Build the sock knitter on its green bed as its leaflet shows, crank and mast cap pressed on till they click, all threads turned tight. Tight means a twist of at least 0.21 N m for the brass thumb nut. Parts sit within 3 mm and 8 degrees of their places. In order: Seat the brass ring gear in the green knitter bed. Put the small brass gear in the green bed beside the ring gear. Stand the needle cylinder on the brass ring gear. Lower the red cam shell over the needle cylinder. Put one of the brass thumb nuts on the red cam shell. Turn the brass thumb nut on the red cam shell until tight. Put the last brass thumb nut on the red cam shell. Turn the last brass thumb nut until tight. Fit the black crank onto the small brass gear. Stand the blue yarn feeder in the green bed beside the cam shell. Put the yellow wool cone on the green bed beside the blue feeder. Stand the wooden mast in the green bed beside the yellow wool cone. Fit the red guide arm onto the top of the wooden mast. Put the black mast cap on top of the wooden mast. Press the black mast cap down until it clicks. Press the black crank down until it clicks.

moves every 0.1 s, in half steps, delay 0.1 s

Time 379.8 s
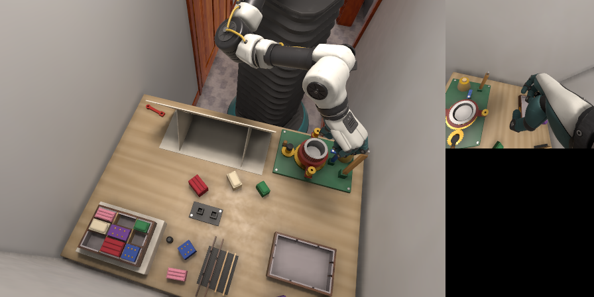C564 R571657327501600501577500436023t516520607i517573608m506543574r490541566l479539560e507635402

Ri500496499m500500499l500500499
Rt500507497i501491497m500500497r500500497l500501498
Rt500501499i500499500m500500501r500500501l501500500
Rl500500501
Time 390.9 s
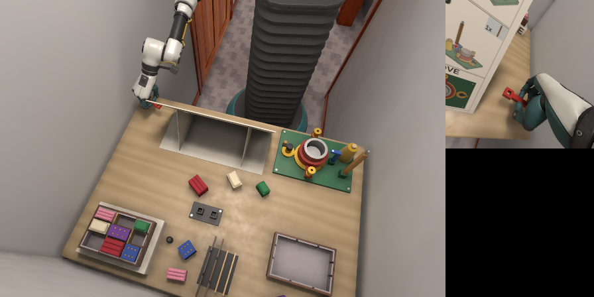C564 R424723411499600500447500415001t518534606i519557608m507543564r491541557l479541552e471660503

R484392466505522507500
R486392464505526507500t500503499i501495498m500501499r500502499
R492392465503528508500
R498390466499530508500
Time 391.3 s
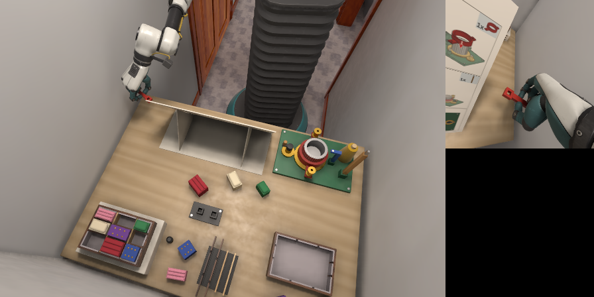C564 R420701404495600504434500425002t518534606i519557608m507545563r490542556l478541551e466655499

R507390468497532509500
R519392468495534507500
R533396466492534503500
R549406465491530497500
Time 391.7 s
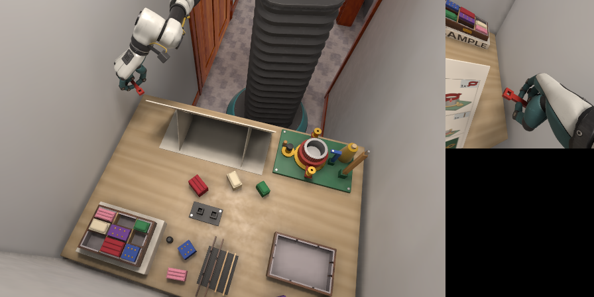C564 R422679397491600503418494443002t518534606i519557608m507545563r490543556l478541551e468655487

R563414463491528493500
R574430461492522487500
R585440461493516485500
R587454463495508483500
